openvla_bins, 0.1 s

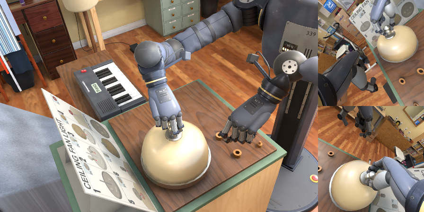R 40 63 826, 10 73 68, 35 61 -71, 17, tips 15 29 125, 24 61 126, 6 61 125, -10 43 56, -22 41 51. L 217 83 760, 9 73 68, 89 -37 28, 32, tips 16 -14 108, 16 -79 109, 6 -44 74, -10 -40 66, -21 -39 60. Camera 778, -9 -73 -67

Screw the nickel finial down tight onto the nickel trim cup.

129 128 128 130 156 154 4 128 128 128 128 128 128 128 127 127 128 128 128 128 128 128 128 128 128 128 128 128 86 128 128 128 128 128 128 128 128 128 128 128 128 128 128 128
